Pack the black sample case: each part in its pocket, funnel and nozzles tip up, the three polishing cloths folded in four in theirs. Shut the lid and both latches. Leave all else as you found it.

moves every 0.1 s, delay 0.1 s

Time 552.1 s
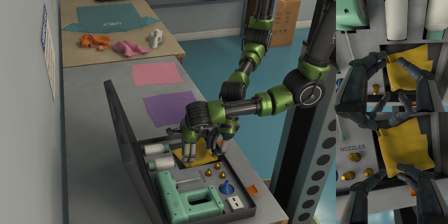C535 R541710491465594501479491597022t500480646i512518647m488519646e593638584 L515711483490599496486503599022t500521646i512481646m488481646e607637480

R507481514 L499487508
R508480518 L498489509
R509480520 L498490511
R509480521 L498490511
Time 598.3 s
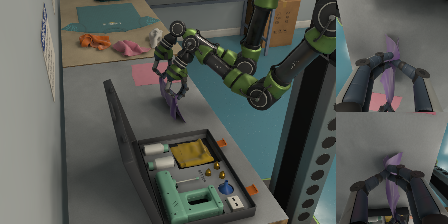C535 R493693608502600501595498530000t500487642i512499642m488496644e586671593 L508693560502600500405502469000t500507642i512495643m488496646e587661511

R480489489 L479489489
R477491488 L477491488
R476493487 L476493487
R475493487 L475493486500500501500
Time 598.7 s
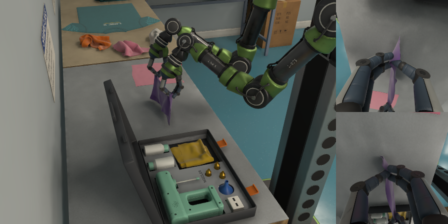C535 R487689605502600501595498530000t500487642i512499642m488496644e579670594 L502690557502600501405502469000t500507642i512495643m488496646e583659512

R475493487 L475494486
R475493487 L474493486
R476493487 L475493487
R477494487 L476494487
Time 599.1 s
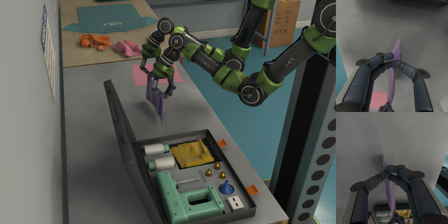C535 R479687601502600501595498531000t500487642i512499642m488496644e572669594 L493688553502600500405502469000t500507642i512495643m488496646e578657512

R479494488 L478494488
R482494490 L482495489
R487496492 L487496492
R491496494 L491497494
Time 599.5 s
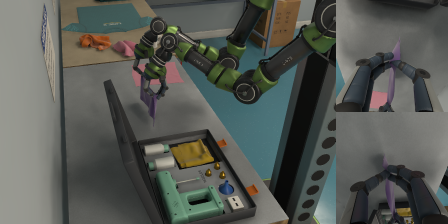C535 R471686597502600501595498530000t500487642i512499642m488496644e565667594 L486686549502600500405502469000t500507642i512495643m488496646e573654511

hold
L498498498
hold
hold
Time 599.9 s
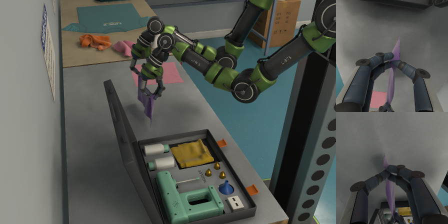C535 R469685596502600501595498530000t500487642i512499642m488496644e563666593 L483686548502600500405502469000t500507642i512495643m488496646e571653511

hold
hold
hold
hold
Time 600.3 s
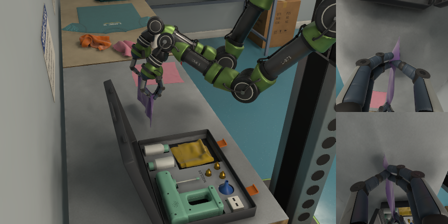C535 R469685596502600501595498530000t500487642i512499642m488496644e563666593 L483686548502600500405502469000t500507642i512495643m488496646e571653511

hold
R501501499 L502501499
R502503500 L502503499
R503507500 L503507500
R504510500 L505511500
R506514501 L507516501
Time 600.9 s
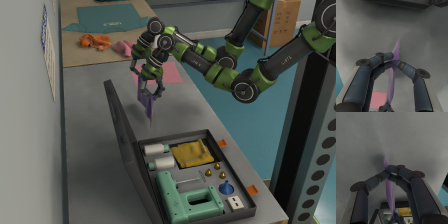C535 R469686596502600501595498530000t500487642i512499642m488496644e563666593 L483687548502600500405502469000t500507642i512495643m488496646e572653511

R509518501500500501500 L509520501500500501500
R512520502500500502500 L512521502
R515520503499500503500 L514521503500500502500
R517520504499500503500 L517519504500500503500
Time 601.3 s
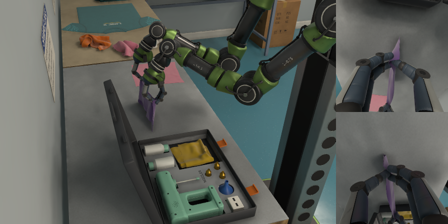C535 R471692596501600501595499530000t500487642i512499642m488496644e567667593 L485693548501600500405501469000t500507642i512495643m488496646e574655510

R519519505499500504500 L519519504499500504500
R520518505499500504500 L521518504499500505500
R522518505499500504500 L522518505499500505500
R522518505499500504500 L521517504499500505500
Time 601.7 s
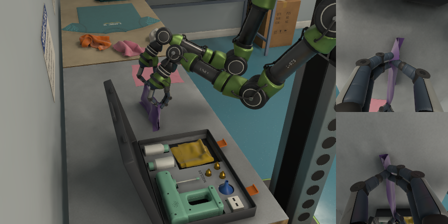C535 R476698598497600499595503530000t500487642i512499642m488496644e576670593 L490699550498600500405498469000t500507642i512495643m488496646e580659509

R522518505499500505500 L522517505499500504500
R522518505499500505500 L522517505499500504500
R522518505499500504500 L522517505499500504500
R522517505499500504500 L522516505499500504500
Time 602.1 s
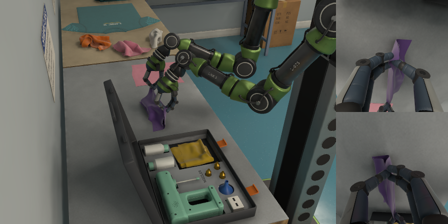C535 R483704600492600498595508530000t500487642i512499642m488496644e586671592 L497705552493600498405492469000t500507642i512495643m488496646e587662507

R523516505499500504500 L523516505499500504500
R523516505 L523515506499500503500
R524515506500500503500 L524515506499500503500
R524515506500500503500 L524514506499500503500
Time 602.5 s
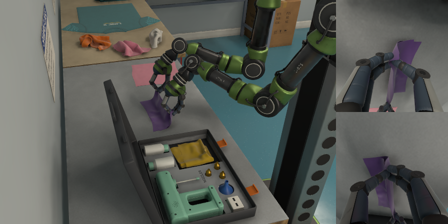C535 R490710602488599497594512530000t500487642i512499642m488496644e596672591 L504710554488599497406488469000t500507642i512495643m488496646e593665506

R524515506499500504500 L524514505499500503500
R524514505 L523513505499500503500
R523513505499500503500 L523513505499500503500
R520512505500500503500 L520512505500500503500
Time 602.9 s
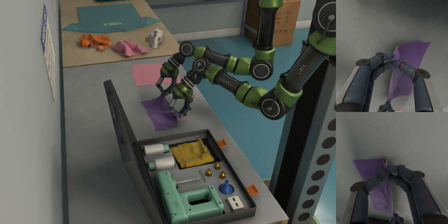C535 R497715604485599496594516530000t500487642i512499642m488496644e605672588 L511715556485599496406485470000t500507642i512495643m488496646e598667504

R517510504 L518510504
R513507503500500502500 L513507503500500502500
R509504502 L510504502
R506503501
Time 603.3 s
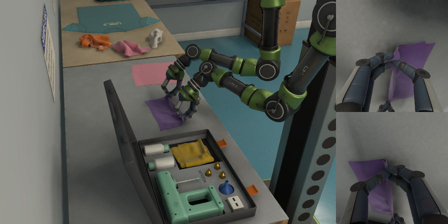C535 R502718605482598495594518530000t500487642i512499642m488496644e610671586 L516718557482598495406482470000t500507642i512495643m488496646e602668503

hold
hold
L501500499
R501499499
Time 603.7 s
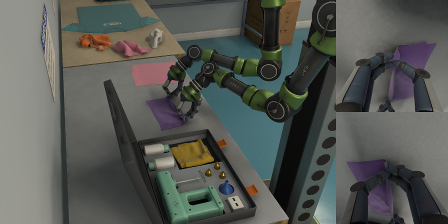C535 R503719606482598495593519530000t500487642i512499642m488496644e612671585 L518719558482598495407481470000t500507642i512495643m488496646e603668502

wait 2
Rt500514494i500496498m500490494 Lt500486493i500506497m500515492
Rt500504499i500508502m500506500 Lt500498499i500496501m500501498
Rt500492503i500520504m500522502 Lt500512503i500485503m500486501
Rt500488504i500523505 Lt500517504i500483503m500482501
Rt500487504i500518503m500523502 Lt500517503i500485502m500481501
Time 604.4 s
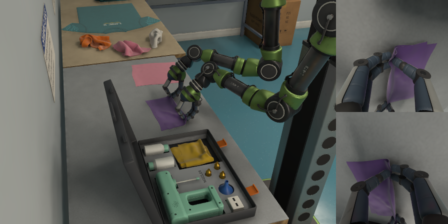C535 R503719606482598495593519530007t500485643i512510644m488507645e612671585 L518719558482598495407481470007t500512643i512487645m488490646e603668502

Rt500494501i500509501m500513501 Lt500509501i500493501m500490500
Rt500498500m500506501 Lt500503500
hold
Lt500499500
Lm500501500
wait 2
R503499500 L503499500
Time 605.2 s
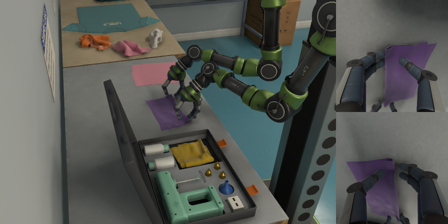C535 R503719606482598495593519530030t500476645i512523646m488523647e612671585 L518719558482598495407481470030t500524645i512477646m488477646e603668502

R505498500 L504498500
R507495501 L506495501
R508492502 L507491501
R508488504 L508487501
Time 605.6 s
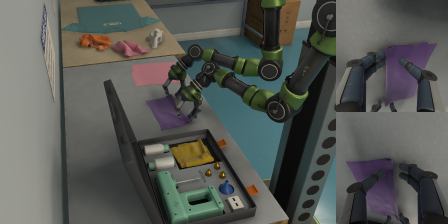C535 R504718606482598495593519530030t500476645i512523646m488523647e612671585 L519718558482598495407481470030t500524645i512477646m488477646e603668502

R507485505 L507484501500499500500
R505483505 L506482500501497500500
R504483504500498500500 L504481500503494500500
R503485503501496501500 L502482499505491500500
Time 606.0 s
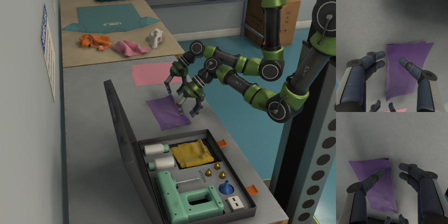C535 R506714608482598495593519530030t500476645i512523646m488523647e613670584 L520714558482598495407481468030t500524645i512477646m488477646e604669502

R503488501502494501500 L500485498507488500500
L498489497509485500500
R502496499501497501500 L497492497510482500500
R501498499 L497495497511480500500
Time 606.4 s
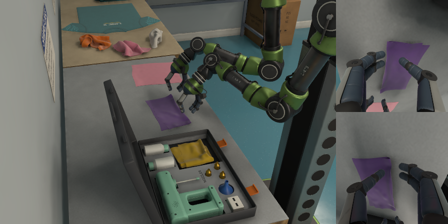C535 R507711608481598496592519535030t500476645i512523646m488523647e613670584 L520709558482598501412484454030t500524645i512477646m488477646e603668502

L497497497511480500500
L498498497508485500500
hold
L500499499
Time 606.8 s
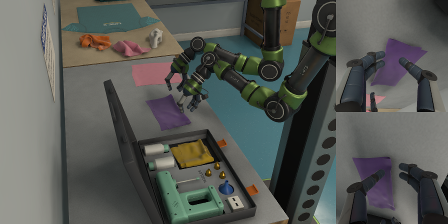C535 R507711608481598496591520536030t500476645i512523646m488523647e613670584 L519708557481598508423490437030t500524645i512477646m488477646e602668502

hold
hold
hold
Rt500491500i500509500m500509500 L500499499504493500500t500509500i500491500m500491500
Rt500488500i500512500m500512500 L498499498508487500500t500512500i500488500m500488500
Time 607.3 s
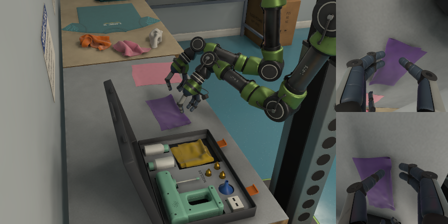C535 R507711608481598495591520536031t500476645i512523646m488523647e613670584 L519708557481598508424491435030t500524645i512477646m488477646e602668503

L497498498511482501500
L496498498511480501500m500494500
L496499498512478501500
L496499498512478500500
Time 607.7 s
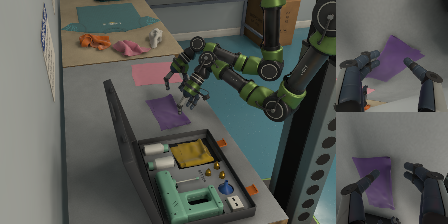C535 R507711608481598495591520536053t500464645i512535646m488534647e613670584 L517708557478596515438498421053t500535645i512466646m488466646e601668502

L496499498512478500500
L496499499512479500500
L496499499511479500500
L496500499511478500500
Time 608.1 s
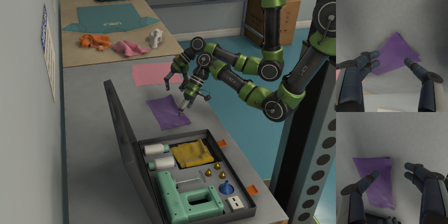C535 R507711608481598495591520536054t500464645i512535646m488535647e613670584 L516708557473594522459510409053t500536645i512465646m488465646e600668502

L495500500511478501500
R501499500500499500500 L496500500512478501500
R502499498501496501500 L496500500512478501500
R503499497502492501500 L496500500512478500500
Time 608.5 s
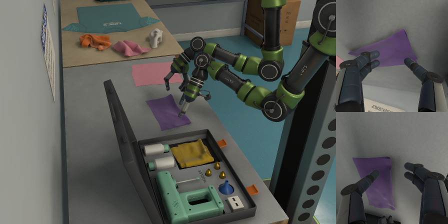C535 R507711608481598495591520537054t500464645i512535646m488535647e613670584 L514708557466590526482521404053t500536645i512465646m488465646e599667502

R503500495503489502500 L495500500511478500500
R503500495504488502500 L495500500511479500500
R503500495504487502500 L495500501511479500500
R503500495504487503500 L495500501511478500500
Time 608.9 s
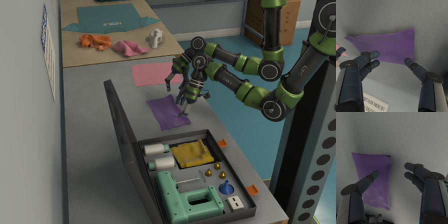C535 R507711607479598496586520547054t500464645i512535646m488535647e613670583 L512708558459587529505533406053t500536645i512465646m488465646e598667502

R503500495504487503500 L495500501511478500500
R504500495504487503500 L495500501511478499500
R504500494504487502500 L495500502511478499500
R504500494504486502500 L494499502511478499500
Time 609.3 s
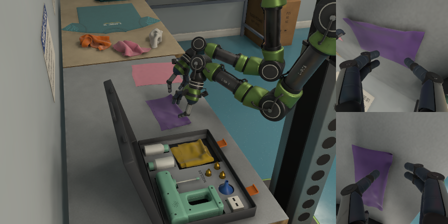C535 R508711606477597498577520560054t500464645i512535646m488535647e613670583 L510708558453583528527544414053t500536645i512465646m488465646e597667503

R503499495504486502500 L494499502511478499500
R503499495504487503500 L494499502510478499500
R503500495504487503500 L494499502510478498500
R503500495503487502500 L495499503510478498500
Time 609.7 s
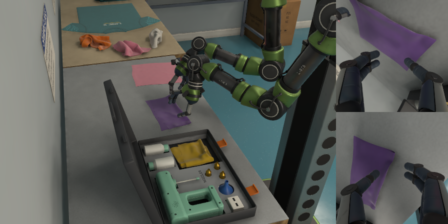C535 R509711604474597499567519572054t500464645i512535646m488535647e613670583 L507708559447581525547553429053t500536645i512465646m488465646e595666503

R503500495503487502500 L495499503510478498500
R503500495504487502500 L494499503510477498500
R503500495504487503500 L494498503509477497500
R503500494504486503500 L494499503509477497500
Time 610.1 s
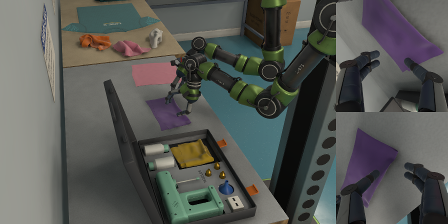C535 R509711603472596499555517581054t500464645i512535646m488535647e613670583 L505708560443579520563559449053t500536645i512465646m488465646e593665505

R503500495504486503500 L495499503509478497500
R504500495504487502500 L494499503509478497500
R504500495504487502500 L494499503509478496500
R503499495504487502500 L494499503509477496500
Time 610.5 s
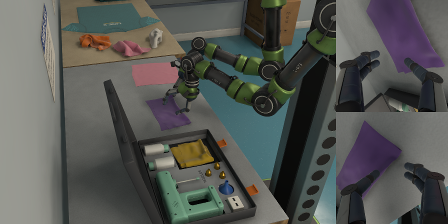C535 R510712601470595498542515589054t500464645i512535646m488535647e613670583 L503708561441580513575560472053t500536645i512465646m488465646e591664506

R503499495504487502500 L495499503509477496500
R503500495503487502500 L495499504508477496500
R504500494503487502500 L495499504508477496500
R504500494504486502500 L494499504508478495500
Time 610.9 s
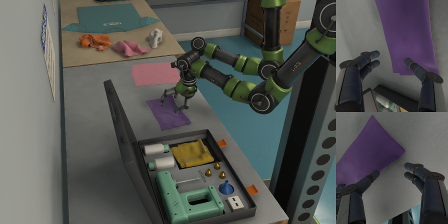C535 R511712600468595498528512595054t500464645i512535646m488535647e613670583 L501708562442581506581558498053t500536645i512465646m488465646e588662508

R503500494504486503500 L494498504508478495500
R503500495504487503500 L494498504508478495500
R503500495504487502500 L494499503508477495500
R503500495504487502500 L494498504508477496500
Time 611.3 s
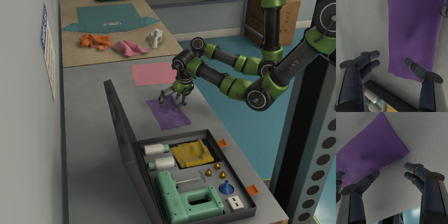C535 R512712598465594497514508599054t500464645i512535646m488535647e612670584 L499708564446584499582553523053t500536645i512465646m488465646e584660509

R504500495504487502500 L494499504508477495500
R504500495504487502500 L494499504508477495500
R504500495504487502500 L494499504508477495500
R503500495503487502500 L494499504508478495500
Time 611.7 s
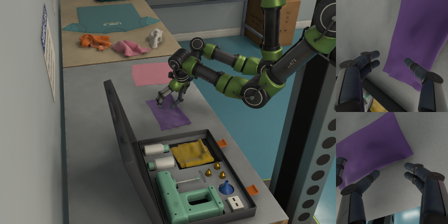C535 R512712597464593496499504600054t500464645i512535646m488535647e612671584 L496708565452587493575545548053t500536645i512465646m488465646e581658511

R503499495503487503500 L493499504508478495500
R503499495504486503500 L492498503508477495500
R503500495504486503500 L492499503508477495500
R503500495504487502500 L492499503508477495500
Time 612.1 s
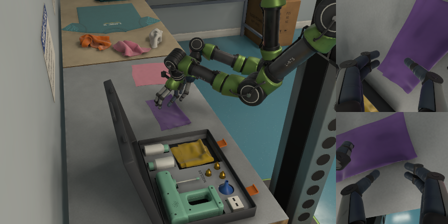C535 R513712596462592494484500599054t500464645i512535646m488535647e612671584 L494708566459591489562536569053t500536645i512465646m488465646e578656512

R503500495504487502500 L492499504508478495500
R503500495504487502500 L492499504508478495500
R503500494504488502500 L492499503507477495500
R502500494503489502500 L491499503507477495500
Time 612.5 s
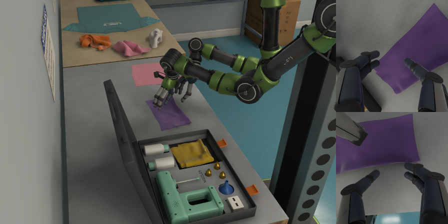C535 R514713594460591492470495595054t500464645i512535646m488535647e611671585 L491708567468594488545527585053t500536645i512465646m488465646e575654512

R500501492503491501500 L491500503508477495500
R499502491502494500500 L491500503508478494500
R497502489502497498500 L491500503508478494500
R497503488 L490500503508478494500
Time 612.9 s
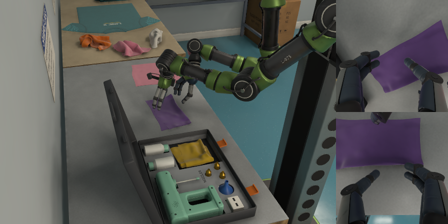C535 R513713592460591491462492592054t500464645i512535646m488535647e611671586 L488708569477597488523517596053t500536645i512465646m488465646e572652513

R496503488501499498500 L491502502507478495500
R496503487501500498500 L491502502507479495500
R495503487501500498500 L493505502507481496500
R495503487501500498500 L494509502506484496500
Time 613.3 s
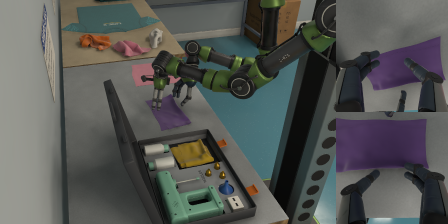C535 R512715588463592493461492592054t500464645i512535646m488535647e609671587 L485709570485599491500509600053t500536645i512465646m488465646e568650513

R495503488501500498500 L496512501504487497500
R495502488500500498500 L497514501503491498500
R496502489500500498500 L498514500502494499500
R497502489500500498500 L499513500
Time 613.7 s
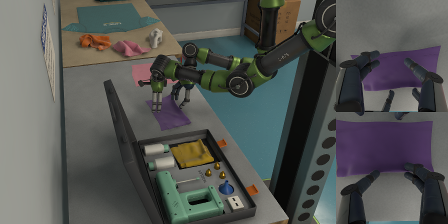C535 R510716584465593493461492592054t500464645i512535646m488535647e608671588 L483713570490599494486504599053t500536645i512465646m488465646e567649513

R498502492501500498500 L500511499
R499501494 L501508499
hold
hold
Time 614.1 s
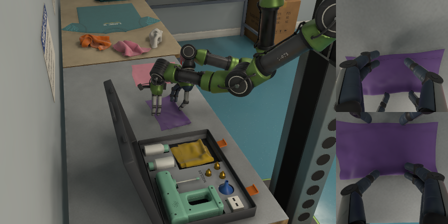C535 R509717582467594494460492591054t500464645i512535646m488535647e606672589 L483717570490599495484504599053t500536645i512465646m488465646e566648514

hold
hold
R501500500500499500500 L501500498500499500500
R501502501 L501502497500498500500
R501504502500498500500 L501504496500497500500
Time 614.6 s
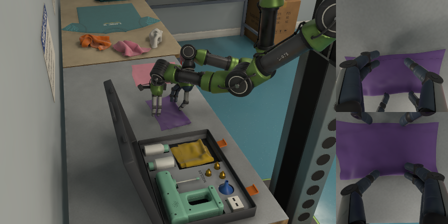C535 R509717582467594494460492591054t500464645i512535646m488535647e606672589 L483717570490599495484504599053t500536645i512465646m488465646e566648514

R502506503500497500500 L502506495500496500500
R502507503 L502506495
R502507502500498500500 L502506496500497500500
R502507501 L501505497
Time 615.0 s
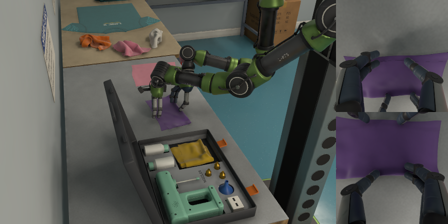C535 R509719583467594493458492590054t500464645i512535646m488535647e605672589 L483719569491599494480504598053t500536645i512465646m488465646e566649513

R501507500 L501505498
R501506500 L501504499
R501505500 L501503499
hold
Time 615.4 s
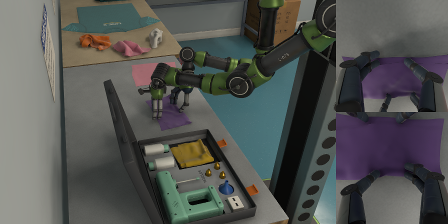C535 R509720583467594492457492590053t500465645i512535646m488535647e605672589 L483721568491599494479504598053t500535645i512465646m488465646e566649513

Rt500499501
hold
Lt500501501
Rt500498501 L501502499
hold
Rt500503501i500496500m500496500 Lt500497500i500504500m500504500
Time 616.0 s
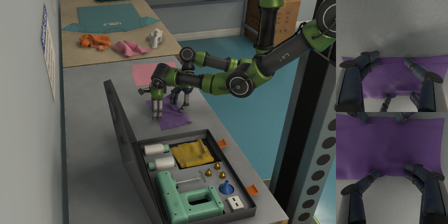C535 R509720583467594492457493590053t500465645i512535646m488535647e605672589 L483721569490599495479503598053t500535645i512465646m488465646e566648513

Rt500505500i500495500m500495500 Lt500495500i500505500m500505500
Rm500495500 Li500505500
R501504500t500505500i500495500m500495500 Lt500495500i500505500m500505500
Ri500495500m500495500 Lt500495500i500505500m500505500
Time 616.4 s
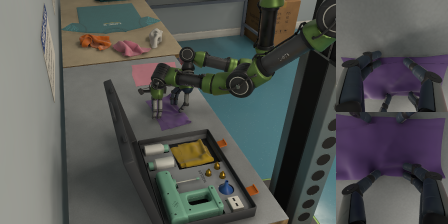C535 R509721583467594491457493590047t500467645i512531646m488531647e605672589 L483721569490599495479503598047t500534646i512470647m488469646e566648513

Ri500495500m500494500 Lt500495500i500505500
Rt500505500i500495500m500494500 Lt500499500i500505500m500505500
Ri500495500m500494500 Li500505500
Ri500495500m500494499 Li500505500m500505500
